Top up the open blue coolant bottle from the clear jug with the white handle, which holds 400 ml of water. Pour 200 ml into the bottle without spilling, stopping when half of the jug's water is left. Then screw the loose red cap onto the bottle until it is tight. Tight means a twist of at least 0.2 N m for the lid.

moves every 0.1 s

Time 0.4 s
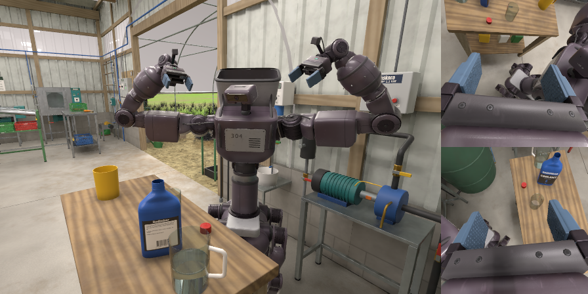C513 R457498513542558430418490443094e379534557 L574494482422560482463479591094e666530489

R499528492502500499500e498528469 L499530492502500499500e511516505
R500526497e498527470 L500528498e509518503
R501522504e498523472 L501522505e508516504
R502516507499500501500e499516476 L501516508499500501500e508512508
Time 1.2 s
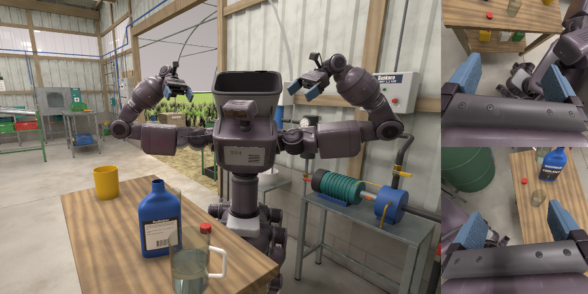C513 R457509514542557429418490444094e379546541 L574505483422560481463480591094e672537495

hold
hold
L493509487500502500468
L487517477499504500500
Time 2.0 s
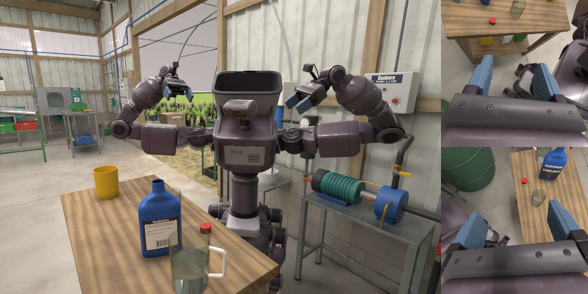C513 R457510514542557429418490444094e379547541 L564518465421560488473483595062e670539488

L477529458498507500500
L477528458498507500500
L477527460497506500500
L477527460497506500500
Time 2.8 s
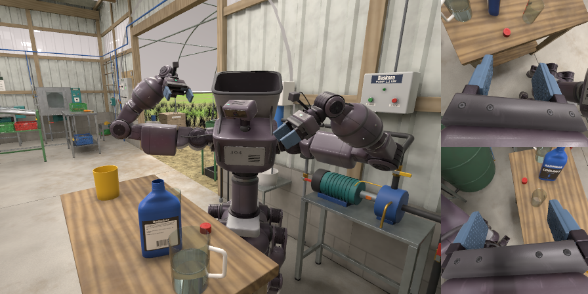C513 R457510514542557429418490444094e379547541 L545541432421561499491489599062e651559461

L477528459498507500500
L477529458498506500500
L477528459498506500500
L478527460497506500500
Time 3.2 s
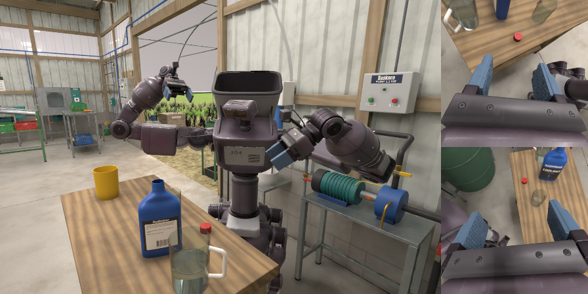C513 R457510514542557429418490444094e379547541 L536553415421562506501492600062e638567452

L478527459497506500500
L478528458498506500500
L477528458498506500500
L477528459498506499500
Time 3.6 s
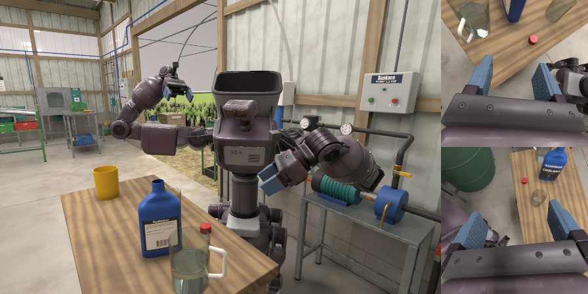C513 R457510514542557429418490444094e379547541 L527565398423562511510495599062e624573445

L477527459497506500500
L477527459497506500500
L478527459498506500500
L479526460498506500500
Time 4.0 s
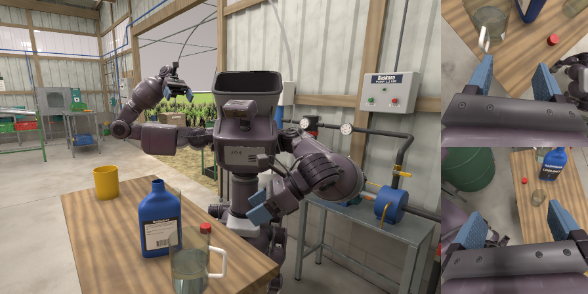C513 R457510514542557429418490444094e379547541 L518577382424563517519497598062e607574440

L480523463498505500500
L482520467498504500500
L485517473498503500500
L489514478498503500500
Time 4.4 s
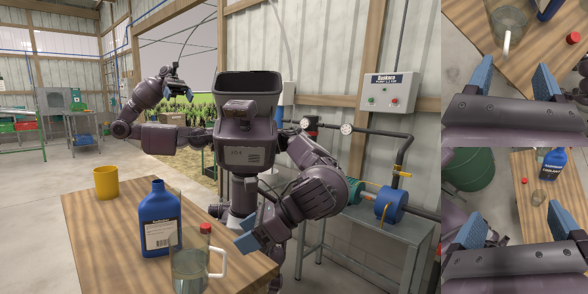C513 R457510514542557429418490444094e379547541 L511585370426564520526499597062e586569438

L494508487
hold
hold
L501499499
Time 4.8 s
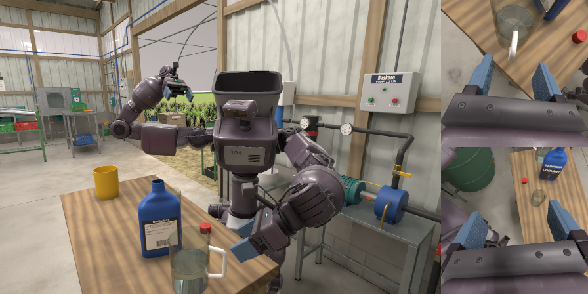C513 R457510514542557429418490444094e379547541 L510586368426564520527500596062e579566438

hold
hold
L494506501
L487513503
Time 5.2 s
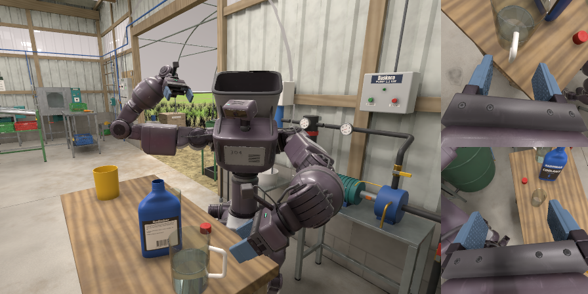C513 R457510514542557429418490444094e379547541 L508588368426564520526500596062e578566438

L480520505
L480520504500499499500e486507504
L481518504e486505504
L483515504e487504504
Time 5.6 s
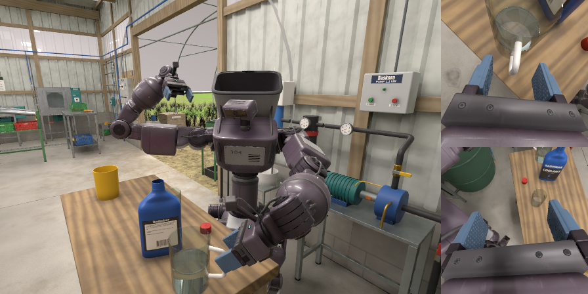C513 R457510514542557429418490444094e379547541 L501595370426565519526500597062e573569439

L487514503e490505503
L490511502e493504502
L495505501e497502502
L498501501499500500500e499500501
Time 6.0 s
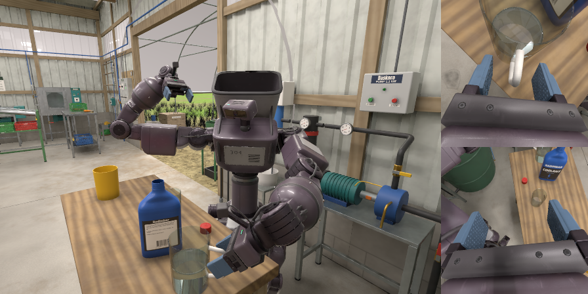C513 R457510514542557429418490444094e379547541 L497599371426565519526500597062e570571440

Le500500501
hold
hold
L500500500500500500460
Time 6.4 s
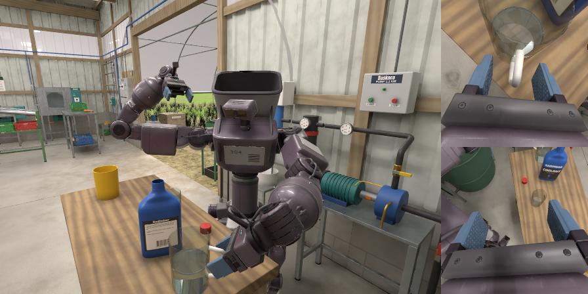C513 R457510514542557429418490444094e379547541 L497599371426565519526501597062e570571440

L500499500500500500460
L500499500500500500460
L500500500
hold
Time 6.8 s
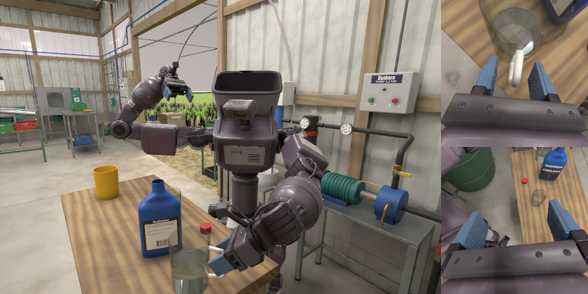C513 R457510514542557429418490444094e379547541 L497599371426565519526501597042e570571440

L500500500500500500460
L500500500500500500465
hold
hold
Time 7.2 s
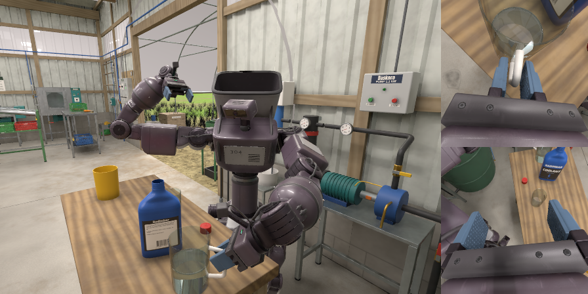C513 R457510514542557429418490444094e379547541 L497599371426565519526501597018e570571440

hold
hold
hold
hold
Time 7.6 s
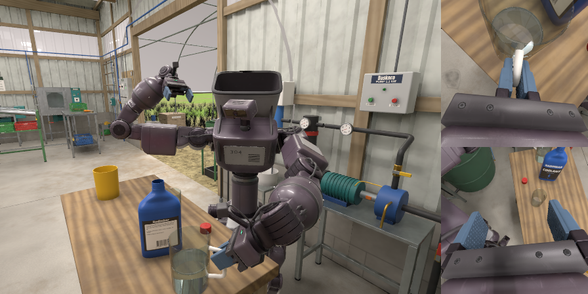C513 R457510514542557429418490444094e379547541 L497599371426565519526500597010e569571440

hold
L500490500
L500479500
L499465502498500499500
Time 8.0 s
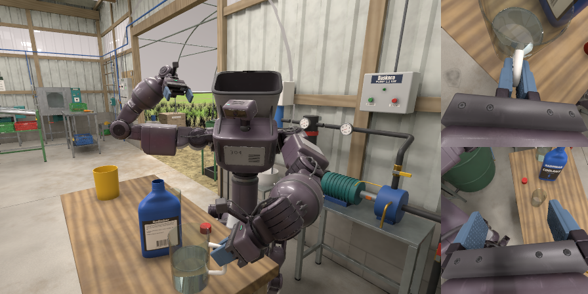C513 R457510514542557429418490444094e379547541 L497595371427566519526501597010e570569440

L499457505497500499500
L498455508495500497500
L497454510493500495500
L495453513491500492500
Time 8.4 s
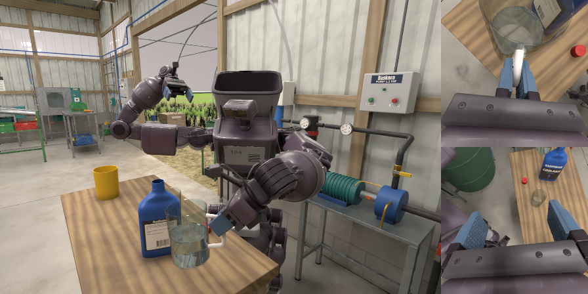C513 R457510514542557429418490444094e379547541 L496577374433573513526507596010e575562438

L496452514490500491500
L495452514490501491500
L495455513490500492500
L492459514489500491500
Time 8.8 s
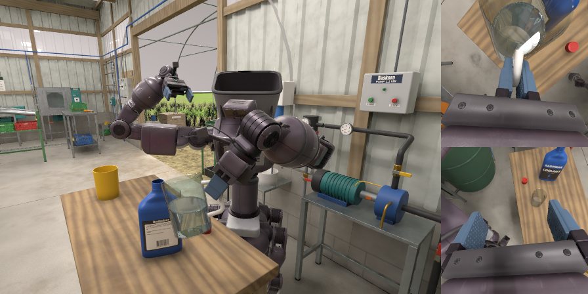C513 R457510514542557429418490444094e379547541 L494558379444583501528517595010e576550439

L491464516488500490500
L488473516489500490500
L487483516490500491500
L487492514491500492500
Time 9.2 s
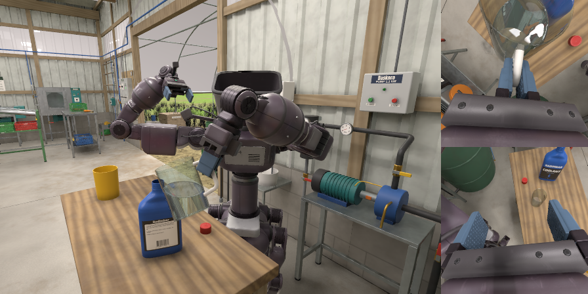C513 R457510514542557429418490444094e379547541 L489549385458590488531527591010e573540440

L488493512492501493500
L490494511493501495500
L492494510494500496500
L494496507495500496500
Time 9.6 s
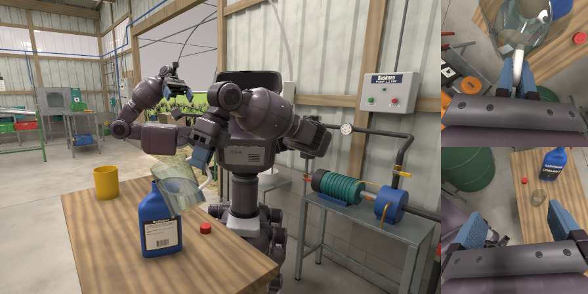C513 R457510514542557429418490444094e379547541 L485547390466592479534533588010e571536441

L495497505496500497500
L497497503498500499500
hold
hold
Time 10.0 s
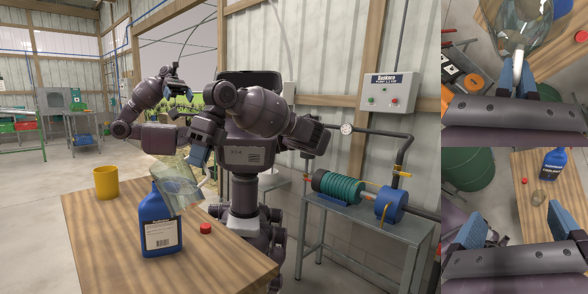C513 R457510514542557429418490444094e379547541 L484547390468592477535534587010e569535442

hold
hold
L500498501
hold
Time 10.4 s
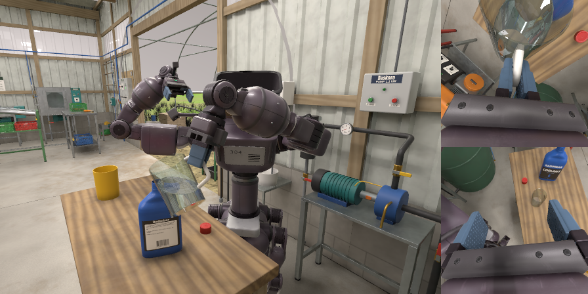C513 R457510514542557429418490444094e379547541 L484547390468592477535534587010e569535442

hold
hold
hold
hold
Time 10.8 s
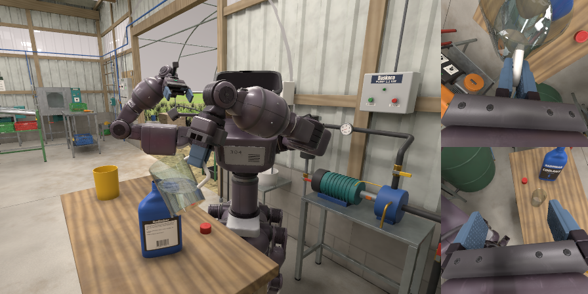C513 R457510514542557429418490444094e379547541 L484547390468592477535534587010e569535442

L500498500499500500500
hold
hold
L500498501500500501500
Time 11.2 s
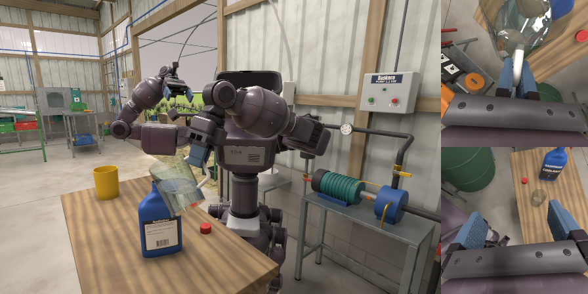C513 R457510514542557429418490444094e379547541 L484547390469592477535534587010e569535442

hold
hold
hold
L500499500
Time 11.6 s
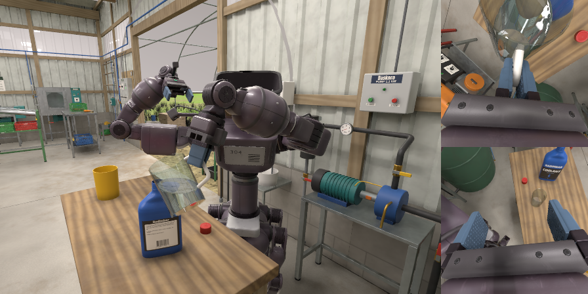C513 R457510514542557429418490444094e379547541 L484547390469592477535534587010e569535442

hold
hold
hold
hold
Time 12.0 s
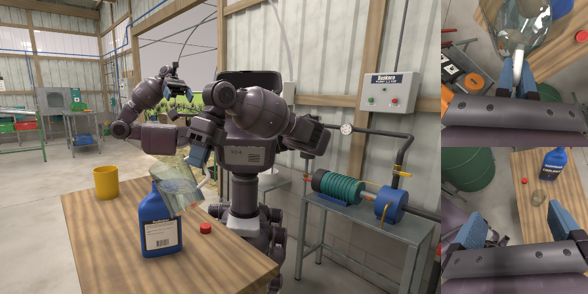C513 R457510514542557429418490444094e379547541 L484547390469592477535534587010e569535442

hold
hold
hold
hold
